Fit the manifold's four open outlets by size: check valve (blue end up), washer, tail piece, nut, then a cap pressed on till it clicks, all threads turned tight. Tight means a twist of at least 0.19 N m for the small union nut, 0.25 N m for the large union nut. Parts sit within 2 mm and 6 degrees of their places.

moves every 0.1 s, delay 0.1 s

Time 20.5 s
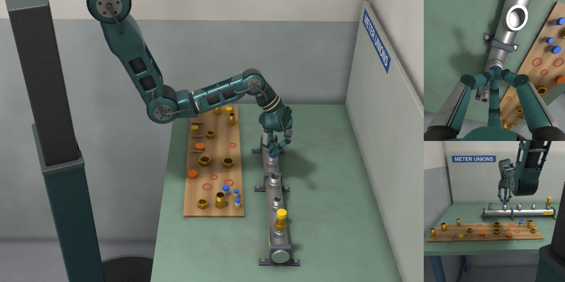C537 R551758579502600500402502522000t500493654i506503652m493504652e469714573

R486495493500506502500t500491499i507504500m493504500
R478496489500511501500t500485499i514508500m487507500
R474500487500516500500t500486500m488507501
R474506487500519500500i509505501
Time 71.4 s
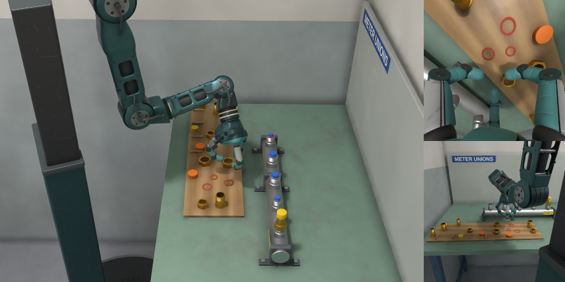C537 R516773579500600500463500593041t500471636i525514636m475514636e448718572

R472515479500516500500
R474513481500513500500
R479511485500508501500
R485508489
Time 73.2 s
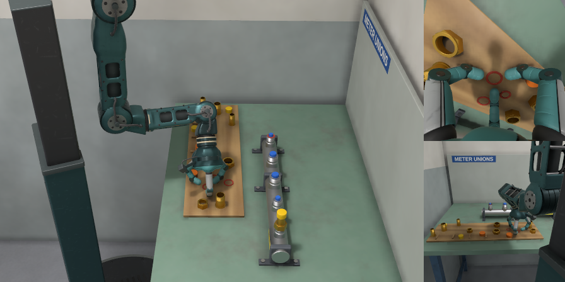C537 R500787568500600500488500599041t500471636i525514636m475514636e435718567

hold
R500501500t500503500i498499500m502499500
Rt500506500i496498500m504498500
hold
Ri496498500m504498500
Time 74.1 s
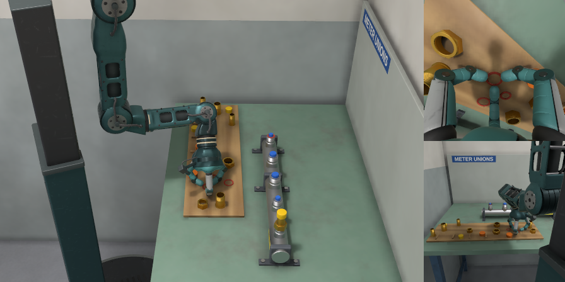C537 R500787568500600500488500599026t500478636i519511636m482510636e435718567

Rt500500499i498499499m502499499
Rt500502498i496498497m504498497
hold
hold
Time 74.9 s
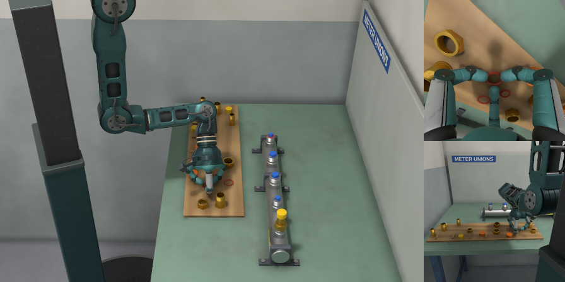C537 R500785568500600500487500599026t500478636i519511636m482510636e435718567

R514473496500494500500
R525468494500491500500
R536466491500487500500
R543467489499485500500
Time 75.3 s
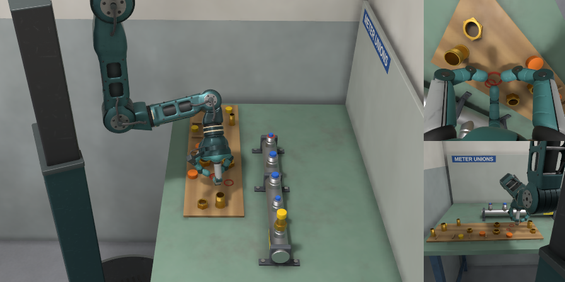C537 R505776566500600500480500598026t500478636i519511636m482510636e437719568

R547469488499484500500
R549472488500483500500
R550477487500483500500
R551481487500484499500
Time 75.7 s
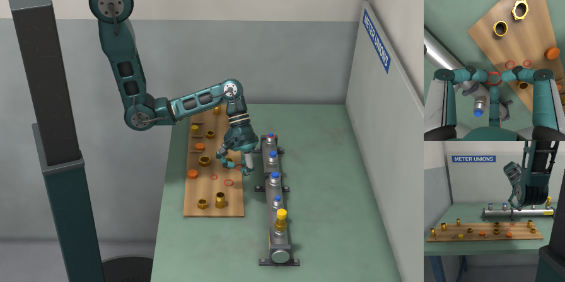C537 R524763561499600500458500591026t500478636i519511636m482510636e452718570

R548487487500487499500
R542493489500490499500
R531500492500494499500
R521505495
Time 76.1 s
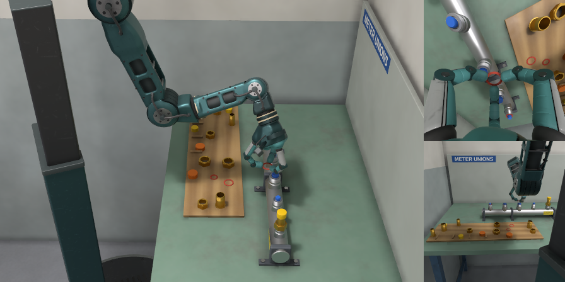C537 R544757556500600500442499581026t500478636i519511636m482510636e469714570

R512506497
R505505499
R501503500499500500500
hold
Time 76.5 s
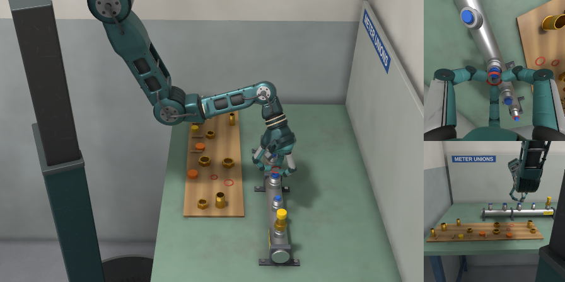C537 R550759555500600500440500580026t500478636i519511636m482510636e474712569

hold
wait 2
R499501500
R499503499
R499505499
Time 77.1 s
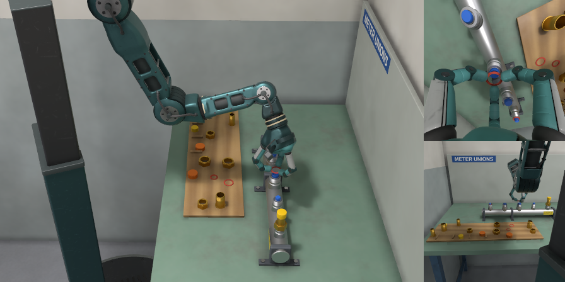C537 R550759555500600500440500580026t500478636i519511636m482510636e474712569

R500505500
R500505500
R500505500
R500506500
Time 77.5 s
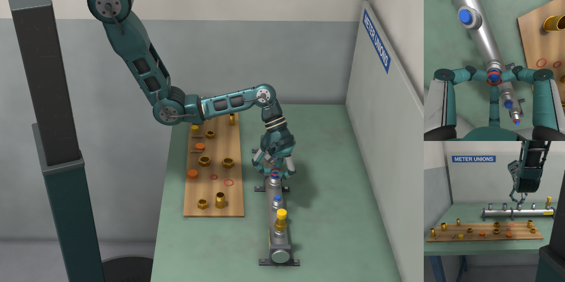C537 R550761555500600500440500580026t500478636i519511636m482510636e474712569

R500505500
R500505500
R499505500
R500504500
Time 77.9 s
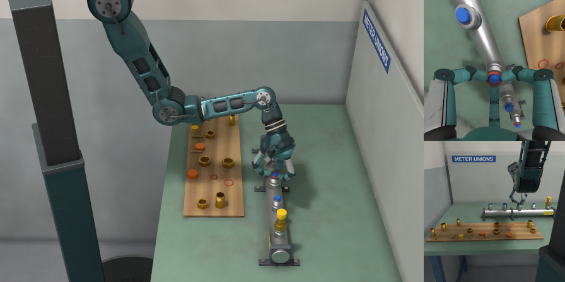C537 R550764555500600500440500580026t500478636i519511636m482510636e473713569

R500502500
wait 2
Rt500501500i498499499m502499499
Rt500500499i499500500m501500500
Rt500499500i501501500m499501500
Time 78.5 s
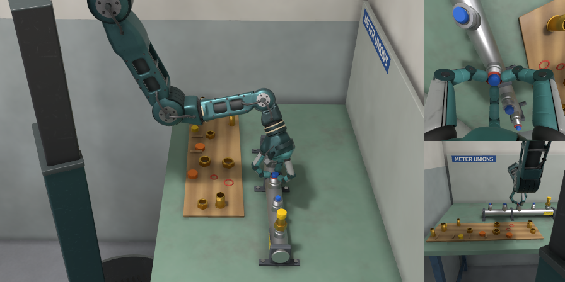C537 R550765555500600500440500580026t500478636i519511636m482510636e473713569

Rt500498500i502501500m498501500
Rt500497500i503502500m497502500
Rt500497500i503502500m497502500
Rt500496500i504502500m496503500
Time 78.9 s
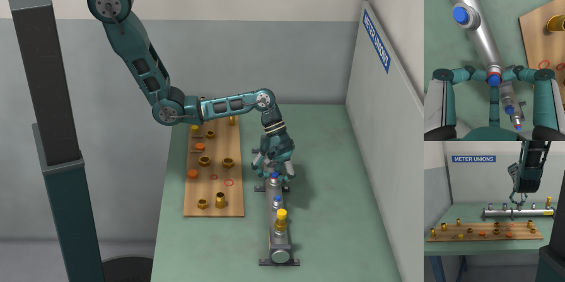C537 R550765555500600500440500580030t500476636i520512636m480511636e473713569

hold
hold
hold
hold
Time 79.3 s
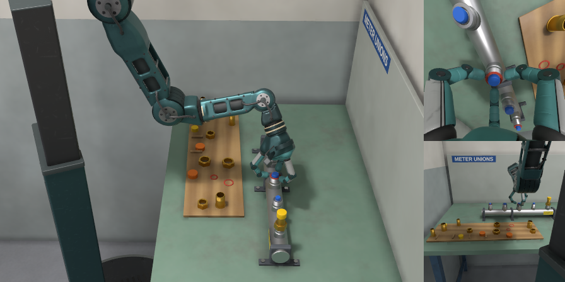C537 R550765555500600500440500580038t500472636i524514636m476514636e473713569

hold
R500495500t500499500i501501500m499501500
R499488501
R495480503
R487478507
R474489513
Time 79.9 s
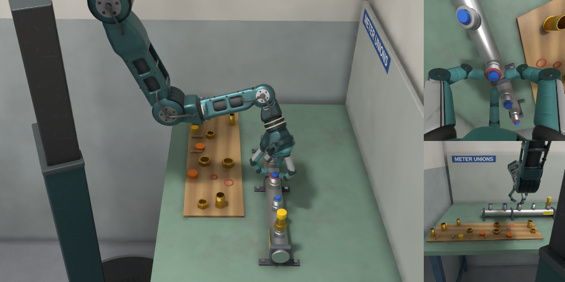C537 R549760555500600500440501580041t500471636i525514636m475514636e473713569

R464505519
R460521521
R462530520
R465534518
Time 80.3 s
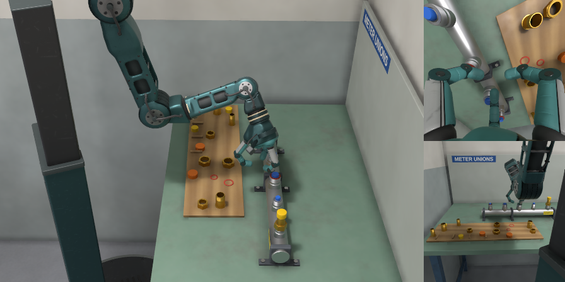C537 R538759561500600499440501580041t500471636i525514636m475514636e461716571

R468535518
R472531515
R476526513
R482519510
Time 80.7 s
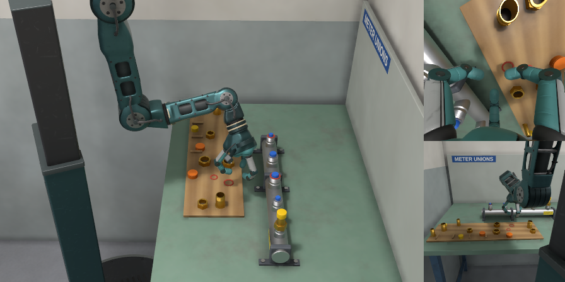C537 R524773568500600499440501580041t500471636i525514636m475514636e447718570

R487514507
R493508504
R497505502
hold
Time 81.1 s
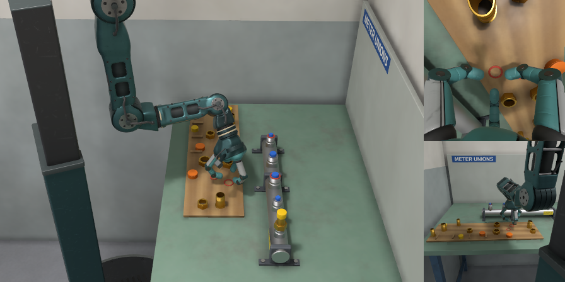C537 R517781572500600499440501580041t500471636i525514636m475514636e442719569

hold
hold
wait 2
R500504500
R500508501
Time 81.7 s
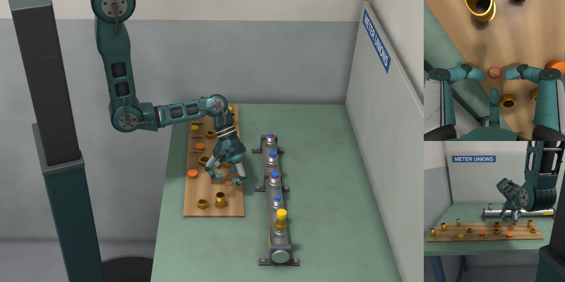C537 R516782572500600500440500580041t500471636i525514636m475514636e442719569

R500511501
R500512501
R499510500
R500507500
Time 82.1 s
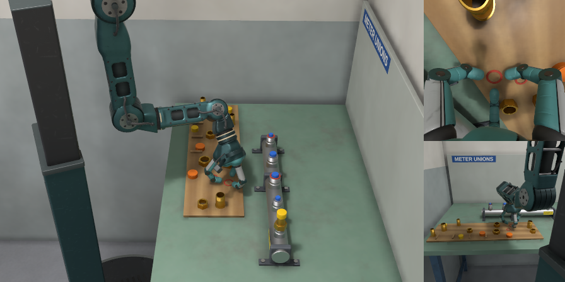C537 R516786573500600500440500580041t500471636i525514636m475514636e443719570

hold
hold
R500501500t500503500i498499500m502499500
Rt500505500i496498500m504498500
hold
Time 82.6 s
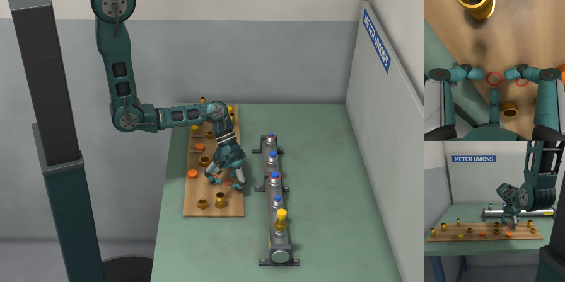C537 R516787573500600500440500580040t500472636i525514636m476514636e443719570

Rt500503501i496498501m504498501
Rt500503501i496498501m504498501
Ri496498500m504498500
Rt500503500i496497500m504497500
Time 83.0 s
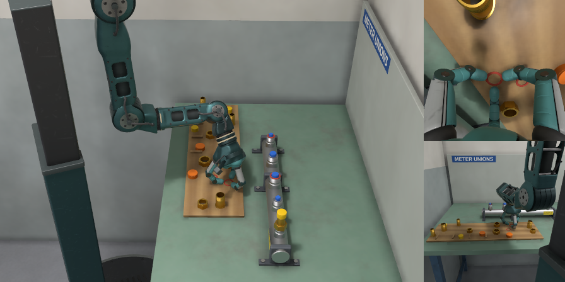C537 R516787573500600500440500580029t500477637i520512637m480511636e443719570

Rt500504500i496497500m504498500
Rt500500499i498499499m502499499
Rt500502498i495497497m505497497
Rt500502497i495497496m505497496
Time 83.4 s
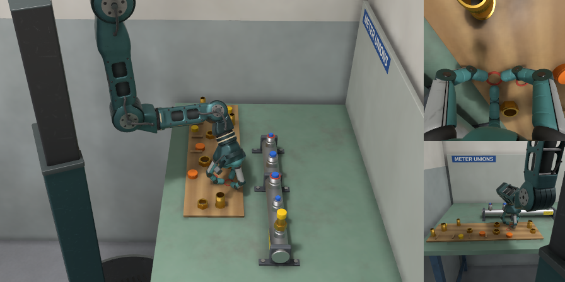C537 R516787573500600500440501580026t500478637i518511637m482510637e443719570

hold
hold
R500497500i496498498m504497498
R500493500
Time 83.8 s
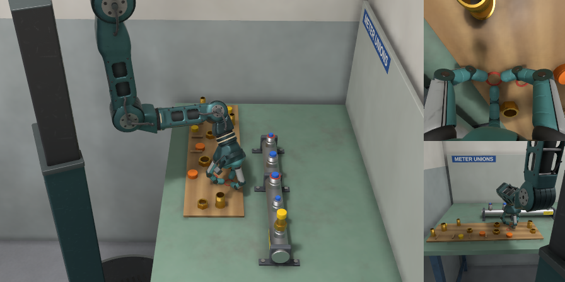C537 R516787573500600500440500580026t500478636i518511636m482510636e443719570

R501487500500499500500
R503481501501498500500
R510473502500497500500
R518466503500495500500
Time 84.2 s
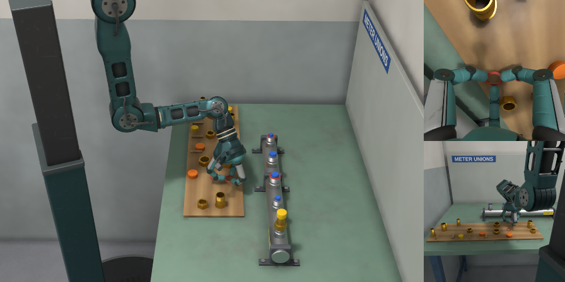C537 R517782573500600500439500579026t500478636i518511636m482510637e442719569

R528461505500493500500
R536461507500492500500
R542464509500491500500
R544469509500491500500
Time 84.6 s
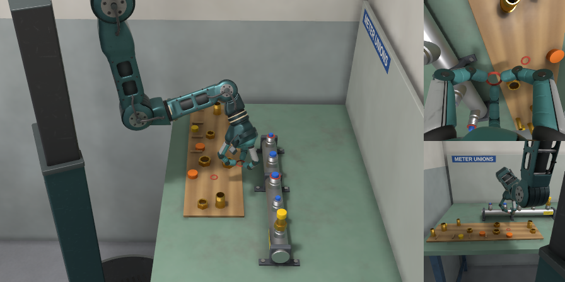C537 R527767575500600500432500573026t500478636i518511636m482510637e452718572

R542477508500492500500
R538486508500494500500
R529496506
R520503504500498500500
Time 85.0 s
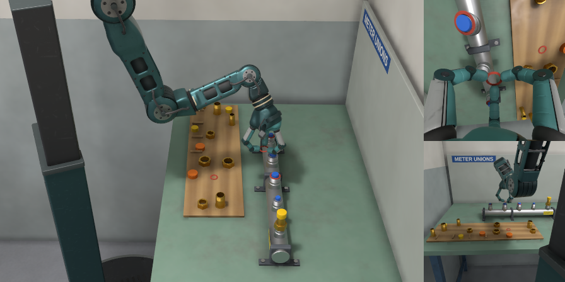C537 R544757578500600500424500565026t500478636i518511636m482510637e468714575

R510506502
R504505501
hold
R500502500t500502499i496497497m504497496
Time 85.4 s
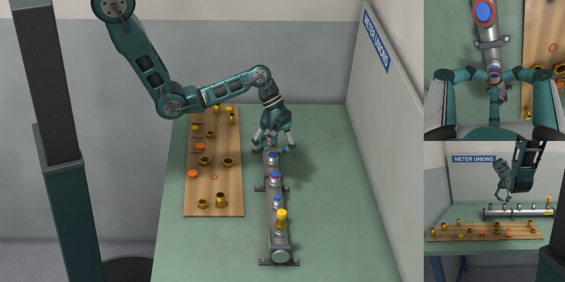C537 R550759580500600500423500564026t500478636i518511636m482510637e473712576

hold
hold
hold
R500501500
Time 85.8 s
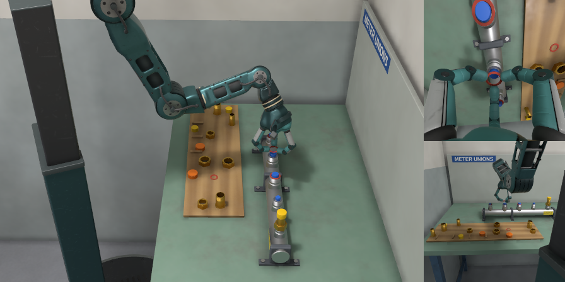C537 R550759580500600500423500564026t500478636i518511636m482510636e473712576

R499503500
R499504500
R500505500
R500505500
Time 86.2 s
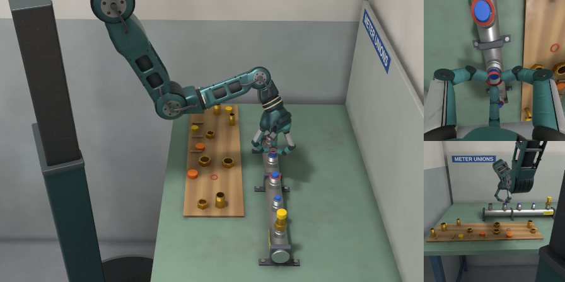C537 R550760580500600500423500564026t500478636i518511636m482510636e473712576

R500506500
R500506500
R500505500i496497497m504497498
R500505500
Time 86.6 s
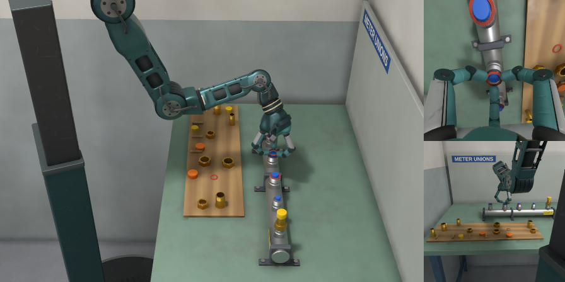C537 R550762580500600500423500564026t500478636i518511636m482510636e473713576

R499505499
R500504499
R500502500
hold
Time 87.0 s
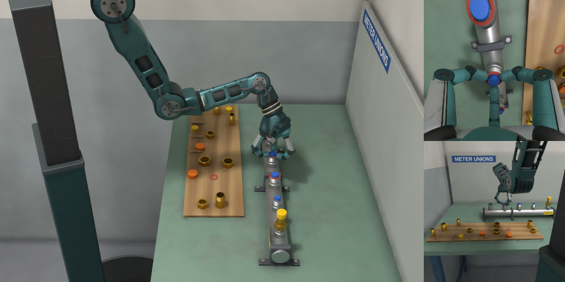C537 R550765579500600500423500564026t500478636i518510636m482510636e472713576

hold
Rt500501500i498498499m502498499
Rt500501500i499500500m501500500
Rt500499500i501501500m499501500
Rt500498500i502501500m498501500
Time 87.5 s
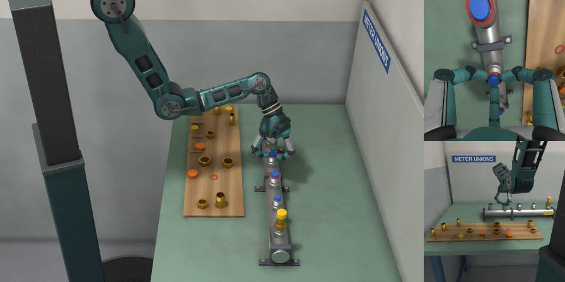C537 R550765580500600500423500564026t500478636i518510636m482510636e472713576

Rt500497500i503502500m497502500
Rt500495500i505503500m495503500
hold
Rt500498500
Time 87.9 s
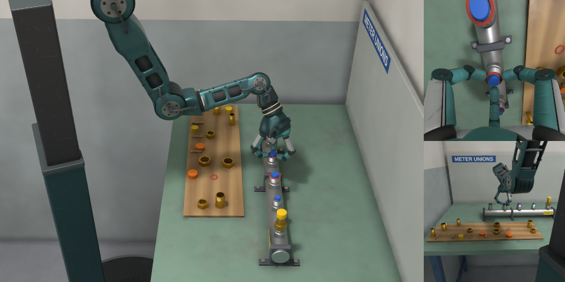C537 R550765580500600500423500564033t500474636i521512636m479512636e472713576

hold
hold
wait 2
R500494500
R498488500t500503500i498499500m502499500
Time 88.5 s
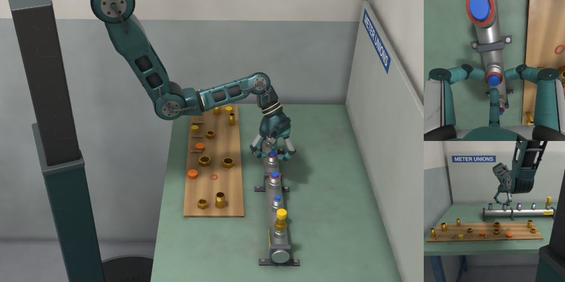C537 R550765580500600500423500564038t500472636i524514636m476514636e472713576

R489483500t500503499i498499499m502499499
R476484500t500502500i499499500m501499500
R461493500500499500500t500501500i499499500m501499500
R451505499t500503499i496498499m504498499
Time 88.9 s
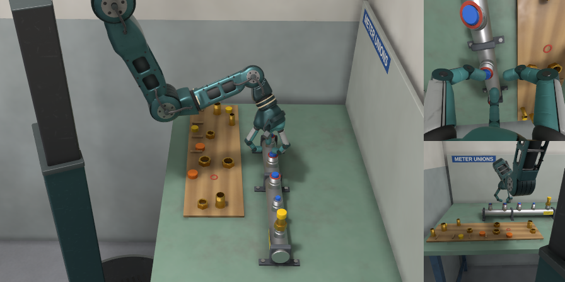C537 R546759580500600500423500564034t500475636i522513636m478513636e469714576

R447515499t500499500i500500501m500500501
R448521499500499500500t500499501
R450525500500498501500
R453528500500498501500
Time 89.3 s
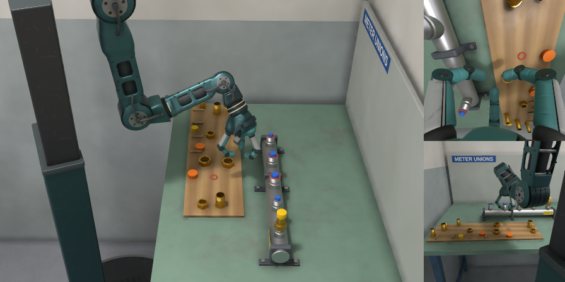C537 R522765579501600500422501562033t500475636i521512637m478512637e449718571

R461528500
R469527499
R479524500
R488520500
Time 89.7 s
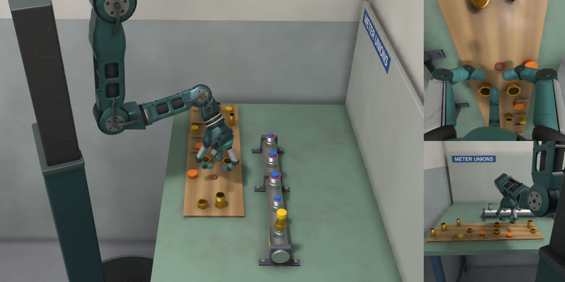C537 R507776579500600500421500561034t500475637i522513637m478513637e433718566

R496513500
R499508500
hold
R500501500
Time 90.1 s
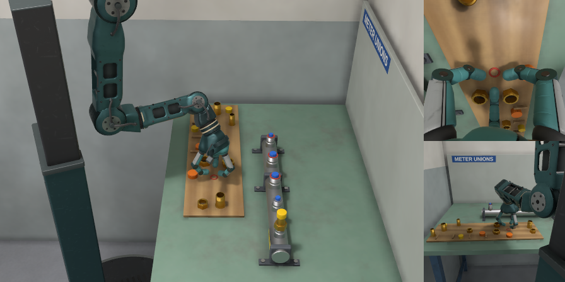C537 R505781579500600500421500561034t500475637i522513637m478513637e430718564

hold
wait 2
R500504500
R500508501
R500511501
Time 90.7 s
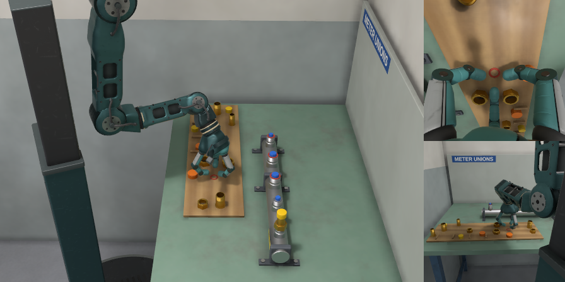C537 R505781579500600500421500561034t500475637i522513637m478513637e430718564

R500512501
R500511500
R500508500
hold
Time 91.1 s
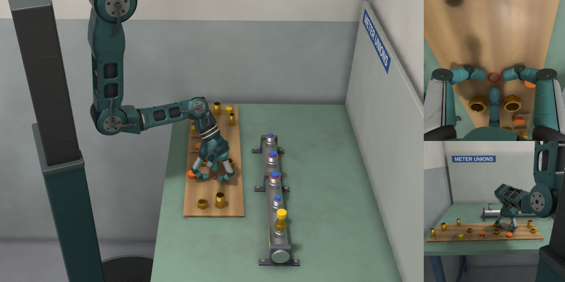C537 R505787579500600500421500561034t500475637i522513637m478513637e431718565

hold
Rt500503500i498499500m502499500
Rt500505500i496497500m504498500
Rt500505500
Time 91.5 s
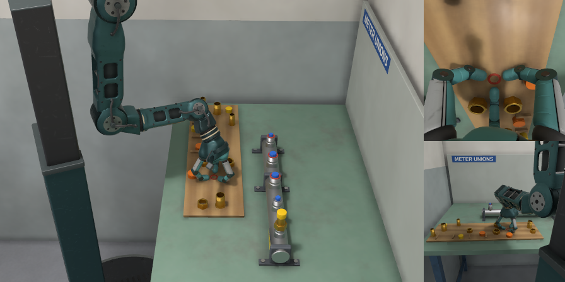C537 R505787579500600500421500561031t500477636i521512636m479512636e431718565

Rt500504500i496498500m504498500
Rt500503500i496498500m504498500
Rt500503500i496498500m504498500
Rt500503500i496498500m504498500
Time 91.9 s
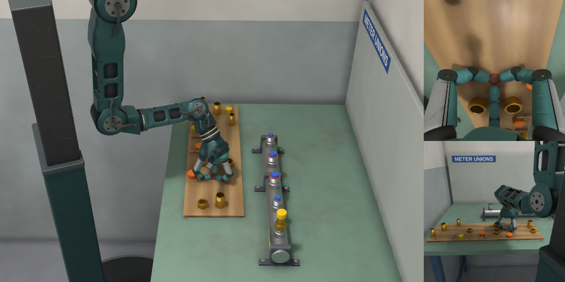C537 R505787579500600500421500561020t500482636i516509636m484509636e431718565

Rt500501500i498499500m501499500
Rt500500499i497499498m502499498
Rt500502498i496497497m504497497
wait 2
R500497500
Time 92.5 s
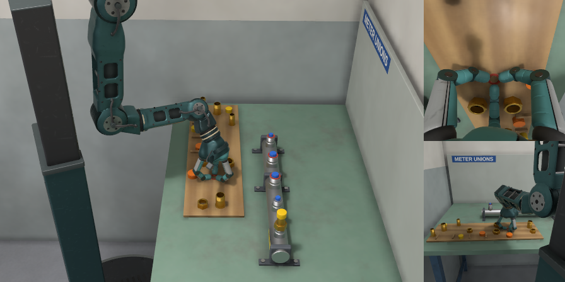C537 R505787579500600500421500561019t500482636i515509636m485509636e431718565

R501494499
R505491495
R510489489
R518485481
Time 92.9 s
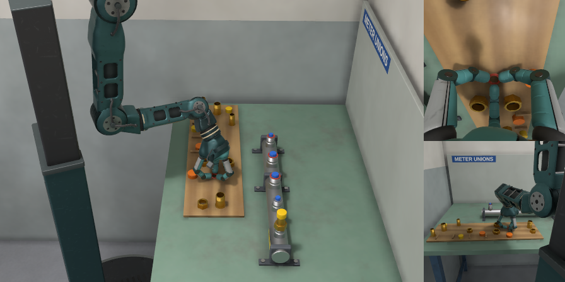C537 R505785578500600500421500561019t500482636i515509636m485509636e431718565

R524482474
R529478468
R532475464
R533474462
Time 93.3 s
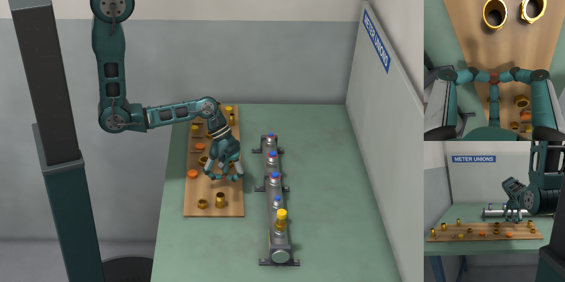C537 R515778568500600500421500561019t500482636i515509636m485509636e436718568

R533474462
R533474463
R533475463
R534477462500501500500
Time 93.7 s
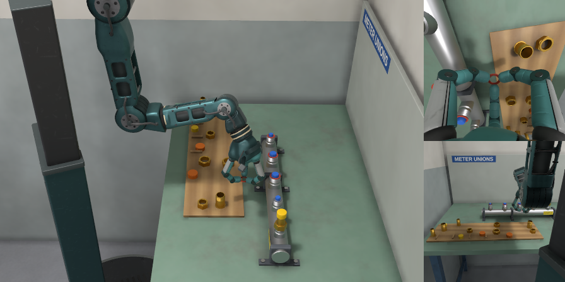C537 R527769555500600500421500561019t500482636i515509636m485509636e449718569

R534480462
R531484465
R527490469
R521497477
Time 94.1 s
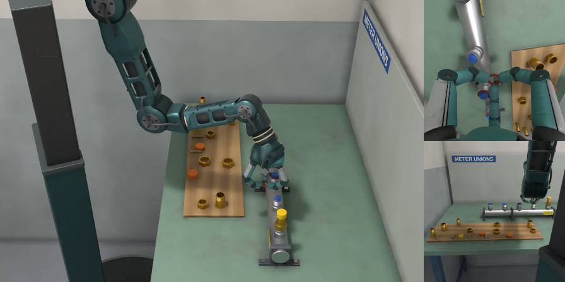C537 R542759537499600501421499562019t500482636i515509636m485509636e466715563

R514502484
R508504491499500499500
R503504496
hold
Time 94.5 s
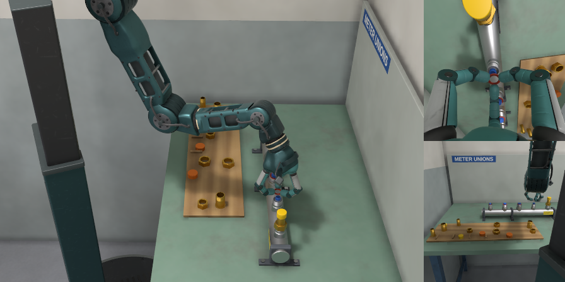C537 R549758530499600501421499562019t500482636i515509636m485509636e473712560

hold
hold
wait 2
R500501501
R500503500
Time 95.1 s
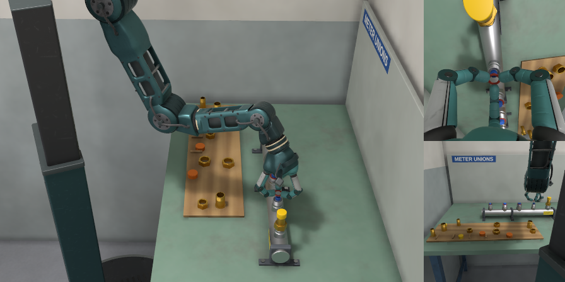C537 R549759529500600500421500562019t500482636i515509636m485509636e473712560

R500505500
R500505500
R500506500
R500506500
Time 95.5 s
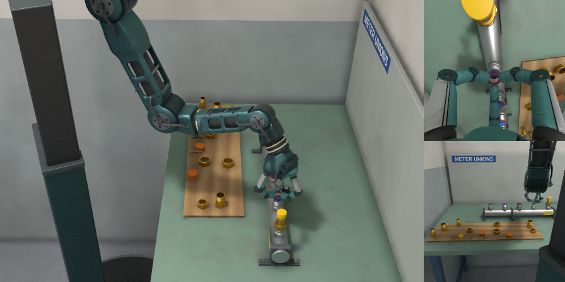C537 R549761530500600500421500562019t500482636i515509636m485509636e473712560

R500505500
R500505500
R500505500
R500505500
